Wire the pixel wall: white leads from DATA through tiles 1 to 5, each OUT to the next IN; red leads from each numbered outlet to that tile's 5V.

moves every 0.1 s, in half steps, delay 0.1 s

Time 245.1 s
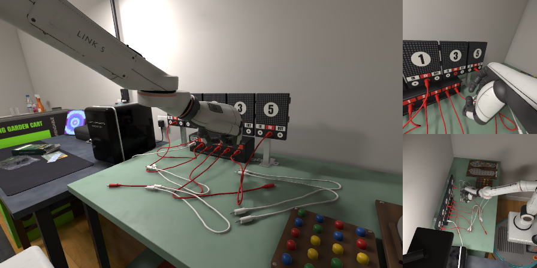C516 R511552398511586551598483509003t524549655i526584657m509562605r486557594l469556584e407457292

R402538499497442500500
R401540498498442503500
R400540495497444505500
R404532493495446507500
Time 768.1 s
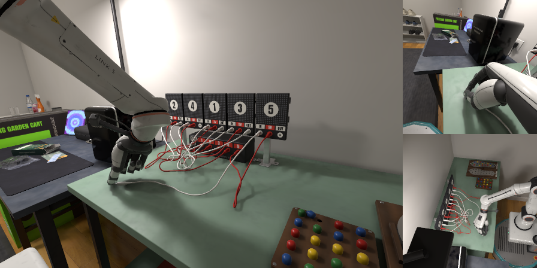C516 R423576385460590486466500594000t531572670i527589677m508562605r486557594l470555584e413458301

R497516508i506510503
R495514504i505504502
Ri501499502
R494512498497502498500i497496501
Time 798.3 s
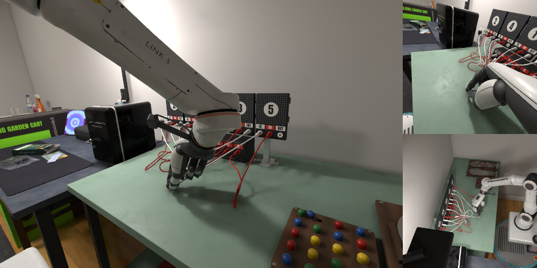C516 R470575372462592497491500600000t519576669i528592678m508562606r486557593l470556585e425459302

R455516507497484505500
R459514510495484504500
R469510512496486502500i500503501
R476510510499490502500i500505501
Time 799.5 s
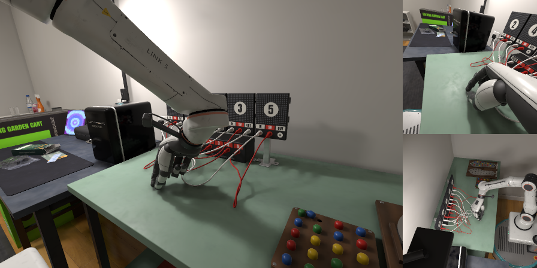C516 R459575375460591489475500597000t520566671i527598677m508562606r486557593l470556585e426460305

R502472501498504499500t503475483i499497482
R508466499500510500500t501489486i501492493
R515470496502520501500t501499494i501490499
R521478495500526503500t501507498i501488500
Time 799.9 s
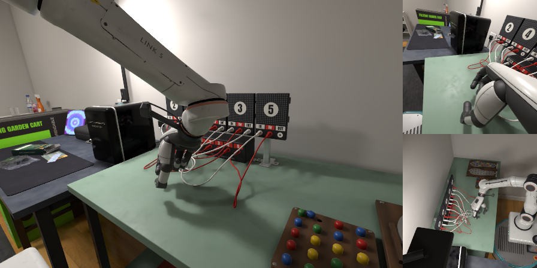C516 R460570376460591490478501598025t523534656i524599656m508562606r486557593l470556585e423459303

R522482496499528502500t501514500i501490500
R524484497499530502500i501495500
R524484497502530501500t500508500i500496500
R523484495502530501500t500495499i501497499
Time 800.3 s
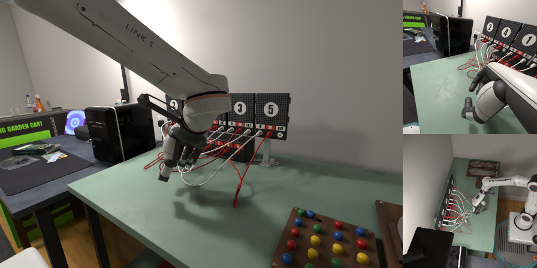C516 R466565375457590500502501600007t524546655i525587657m509562605r486557593l470556585e418458299

R523482495500530500500t501504496i502487494m500500497r500501497l501500498
R523482495499530502500t500499500i500499500m500500501r500500501l501500500
R522482496500528500500t500502501i499501501m500500501r500500501
R522482496500528500500t501508498i501496499m500500499r500500499l500500499
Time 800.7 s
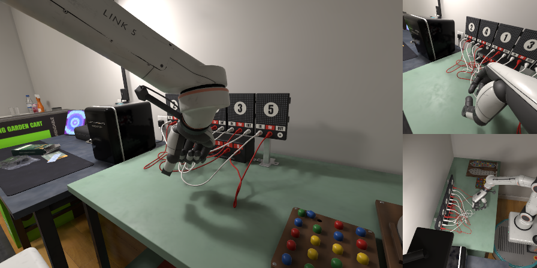C516 R472561375456589511524500597003t525547653i526581655m509561604r486557593l470556584e413457295

R521484495502528501500t500502501i500502501m500500501r500500501l500500501
R522484496502530501500m500500501r500500501
R522482496500530500500l500500501
R520484497499528502500
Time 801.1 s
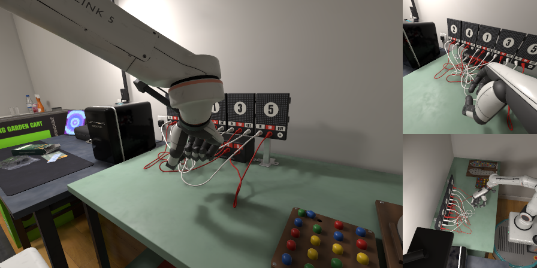C516 R477557374459589521546500589002t525549654i526583657m509562606r486557594l470555585e407457292

R516488499500522500500
R511490498500516500500
hold
R499502502498502499500
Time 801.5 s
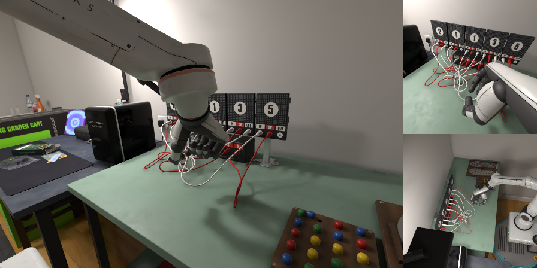C516 R481554374462588527558501581003t525549655i526584657m509562606r486557594l469556585e402457290

hold
hold
R500502503500494500500t500498500i499502500
R505504506501486498500t500494500i499506500
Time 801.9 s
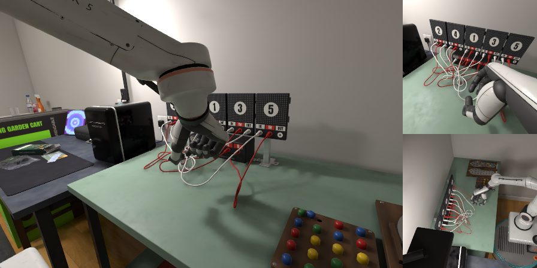C516 R481554374462589527559501581003t525549655i526584657m509562606r486557594l469556585e401457290

R511508508500480497500
R513510509500474497500
R513510512500470497500
R513510512500470497500
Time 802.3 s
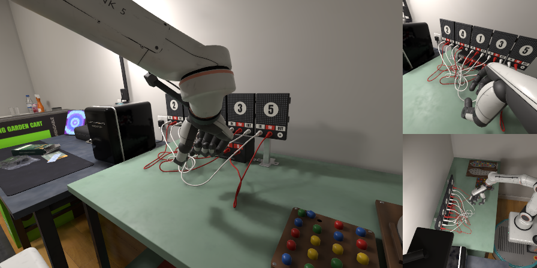C516 R483555375460589520544500590012t525543655i525590657m509562606r486557594l469556585e409457293

R513510509500472497500
R513510509500472497500
R512508511500470497500
R512508511500472497500
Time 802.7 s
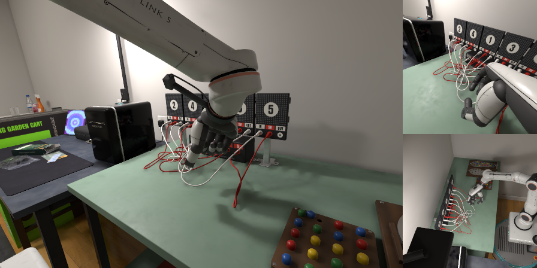C516 R486557376459590511525500597012t525543655i525590657m509562606r486557594l469556585e421458299

R512510511501472498500
R512510511501472498500
R512510511500472497500
R510508510500470497500
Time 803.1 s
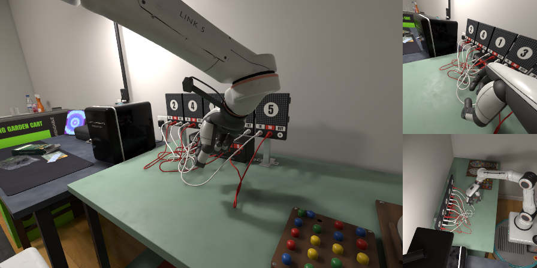C516 R490559378459591501500499600012t525543655i525590657m509562606r486557594l469556585e432461304

R510508510500470497500
R512510511500472497500
R510510510500472497500
R510508510500472497500
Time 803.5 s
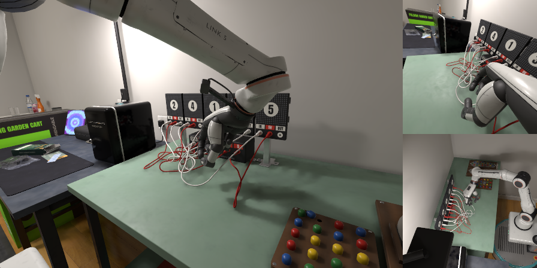C516 R493561380462592492478500598012t525543655i525590657m509562606r486557594l469556585e441466310

R509506509500476497500
R504506505501484498500
R500504503501492498500
hold
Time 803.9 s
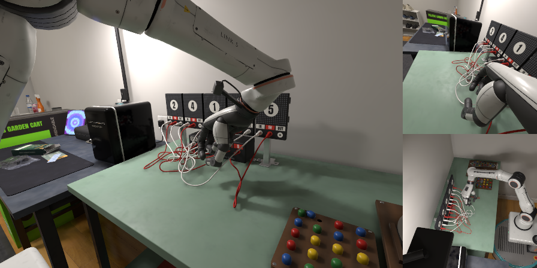C516 R496562381465593486464500593012t525543655i525590657m509562606r486557594l469556585e447470315

R497500500500500500500
hold
R498502499500502500500t500505500i500497500
R494504498500508500500t500505499i500497499m500500499
R491506499500514500500t500511496i501492496m500500496r500500497l501500497
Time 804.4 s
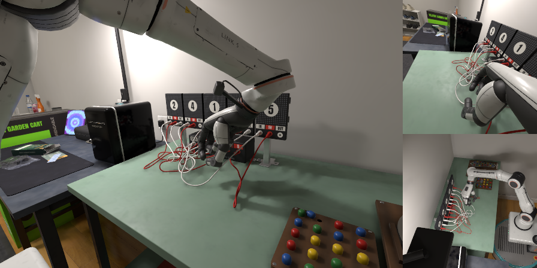C516 R496562381465593486464500593009t525545655i525589657m509562606r486557594l469556585e447470315

R487510498500522500500t500500499i500498499m500501500r500500499l501500500
R485514497500528503500t500505498i501493498m500500498r500500498l501500498
R483514496500530503500t500496502i500501502m500500503r500500502l500500502
R482514497502530501500t500502500i500497500m500500501r500501500l500500499
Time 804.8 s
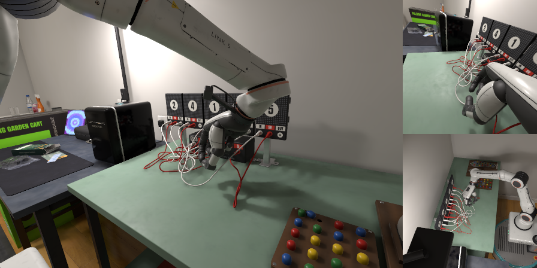C516 R493564381461592493481500598001t525550653i526583655m509562603r486557592l470556583e443467312

R482514497500530500500t499497502i499503502m500500502r500500502l500500501
R482514497500530500500t500498501r500500501
R481514496500532500500t500498501
R482514494500530500500
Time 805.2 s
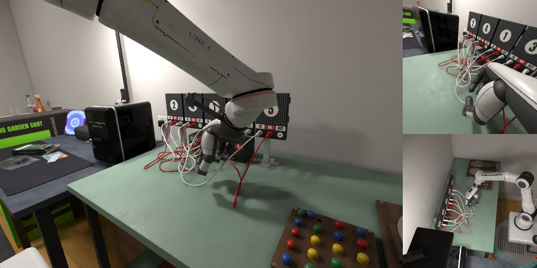C516 R490567381460592502504500600004t524548654i525585657m509561605r486557594l470556584e436463307

R483514496500530500500
R482514497502530501500
R481512499502530501500
R481514499500530500500
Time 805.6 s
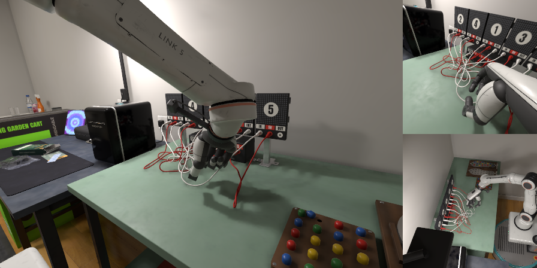C516 R486570381460591511527500596004t524548655i525586657m509561605r486557594l470556584e428460303

R483520500500524500500
R486526500500518500500
R492532501498512499500
R493532503498506499500
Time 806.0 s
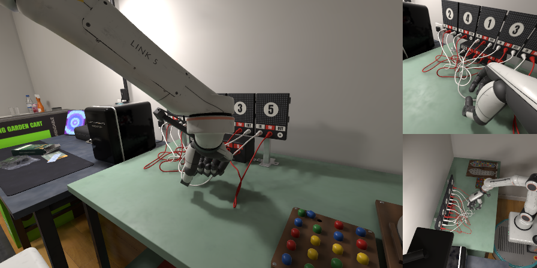C516 R484574381462591518542500591004t524548655i525586657m509561605r486557594l470556584e421459300

R493532503
R496526502500502500500
R496518502
R497512500
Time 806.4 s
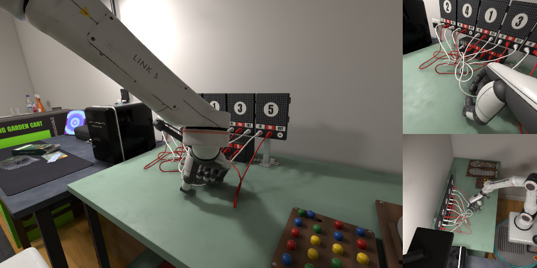C516 R483580381462591519545500589004t524548655i525586657m509561605r486557594l470556584e424459301

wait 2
Rt499503500i500497500
Rt499505500i500495500
hold
Ri501495500
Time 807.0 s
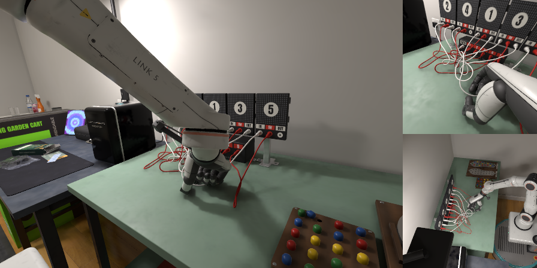C516 R483581381462591519545500589001t525550654i525583656m509561605r486557594l470556584e424459301

Rt500502501i501495501
hold
Rt499503501i500495500
Rt499504500i500495499
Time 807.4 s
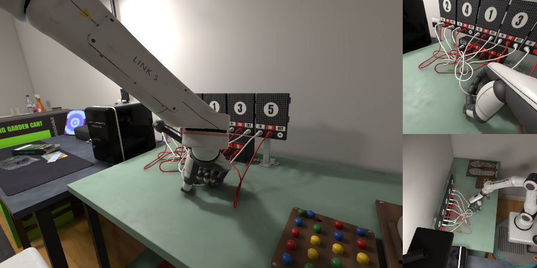C516 R483581381462591519545500589000t525553654i527577657m509561605r486557594l470556584e424459301

Ri500495499
Rt499504500i501495499
Rt499504500
Rt499500499i500499499
Rt500506497i501494496m500501498r500500498l500500499
Rt500511494i502488493m500500496r500500496l501500496
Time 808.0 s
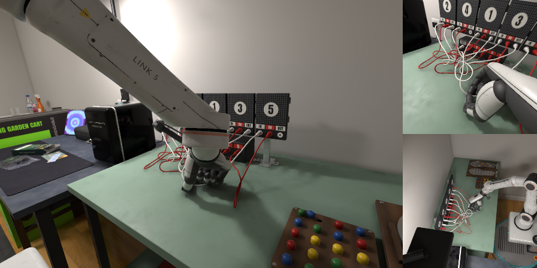C516 R483581381463591519545500589000t525555655i527574658m509561605r486557594l470556584e424459301

Rt501515493i503485491m500500495r500500496l501501496
Rm500500495r500500496l501501496
Rm500500495r500500496l501501496
Rm500500496r500500496
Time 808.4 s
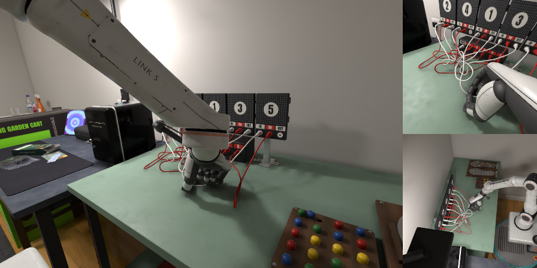C516 R483581381463591519545500589000t526556654i527574657m509562600r486557590l470556580e424459301

Rm500500496r500501496l500501497
Rm500500496r500501496l500501497
R496500502m500500496r499501496l500501497
R495494504m500500496r499501496l500501497
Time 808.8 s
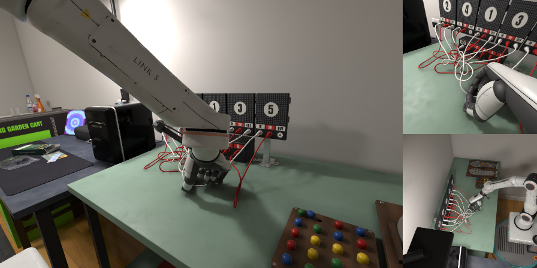C516 R483581381462591519545500589000t526556654i527574657m509562594r486558585l470558576e424459301

R494486505t500513493i502487492m500501497
R495480507501498498500t499508496i501491495m500501497r500502498l500501498
R495478507t499506497i500493496m500502498r500502498
R495478507
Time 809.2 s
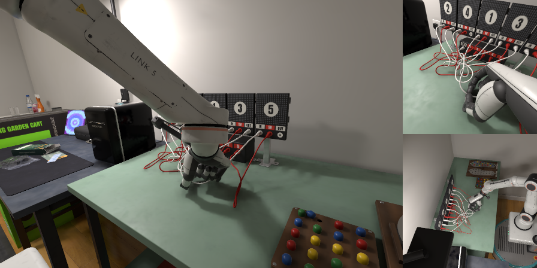C516 R483578382463591519544500590000t527556655i529574657m509563590r486559581l469559573e422459301

R495482507r499502499
R497488505
hold
hold
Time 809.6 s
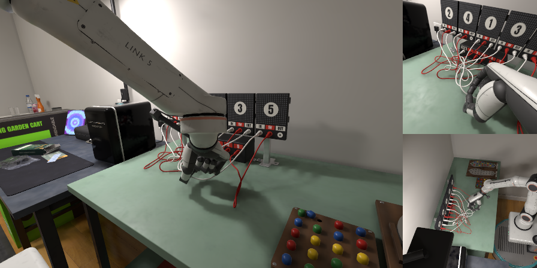C516 R482574383463591519544500590000t526555655i527574657m509564589r485561579l469559572e420458300

hold
hold
R499498502
R498488506500498500500
R497476510500496500500
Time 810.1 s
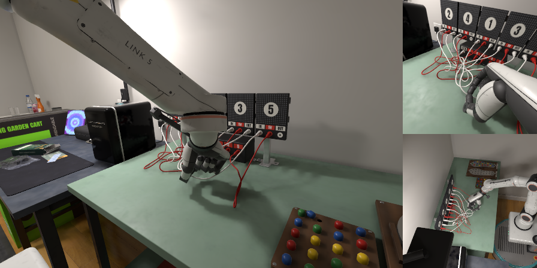C516 R482573384463591519544500590000t526555655i527574657m509564589r485561579l469559572e420458300

R498460516499494502500
R498448520500492503500
R499442522500492503500t500508496i502492496
R499444522500492503500
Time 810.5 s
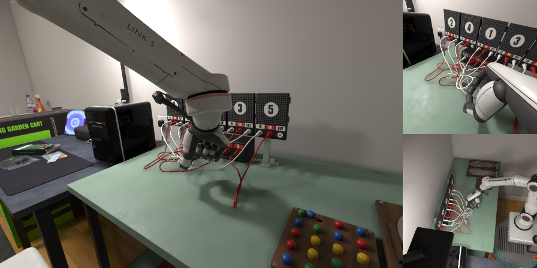C516 R482564387461590517540500592000t526555655i527574657m509564589r485561579l469559572e419458299

R499444522500492503500t500510495i502491494
R498442523500492503500t500511495i501489494
R496444522502492504500t500510495i501491494
R498444523502492504500t500511495i501489494
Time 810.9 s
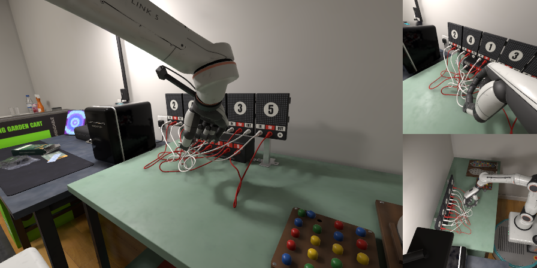C516 R482551392458590514534501594000t526555655i527574657m509564589r485561579l469559572e418458299

R499444522502492504500t501513494i503488493
R498444520500494503500t500512494i502489493
R498458516502494501500t500510495i501490494
R498470513502496501500t498509496i497492495
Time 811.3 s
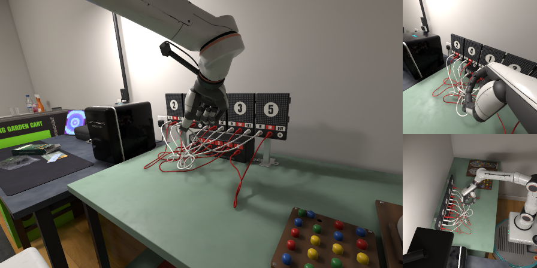C516 R483538396456589513529501596000t526556655i528574657m509564589r485561579l469559572e419458301

R497486508t501509495i502490494
R496496502t500507496i501492495
hold
hold
